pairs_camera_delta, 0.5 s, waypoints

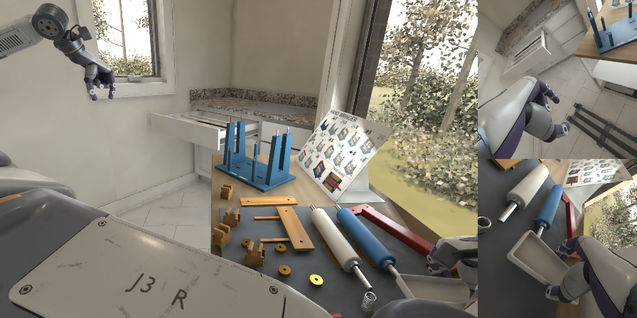R 387 234 443, 20 92 33, 5 -35 94, 53, tips 15 13 124, 24 81 125, 6 81 125, -10 41 57, -22 41 51. L -438 -204 800, -4 94 35, -44 29 -85, 25, tips 15 -19 124, 15 -75 125, 6 -43 74, -10 -41 66, -22 -39 60. Base. Camera 1258, 4 -94 -35

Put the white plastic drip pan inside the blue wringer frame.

R: position x=+2 y=-28 z=-11 rotation rx=+0.0 ry=-0.1 rz=-0.2 grip=-15 thumb thumb_x=+1 thumb_y=+15 thumb_z=-2 index index_x=-1 index_y=-8 index_z=-1 middle middle_x=+0 middle_y=-8 middle_z=-2 ring ring_x=+0 ring_y=+2 ring_z=-1 little little_x=+0 little_y=+1 little_z=+0 | L: position x=+0 y=+0 z=+0 grip=-1 thumb thumb_x=+0 thumb_y=+0 thumb_z=+0 index index_x=+0 index_y=+0 index_z=+0 middle middle_x=+0 middle_y=+0 middle_z=+0 ring ring_x=+0 ring_y=+0 ring_z=+0 little little_x=+0 little_y=+0 little_z=+0 | base forward=+0 left=+0 turn_left=+0.0
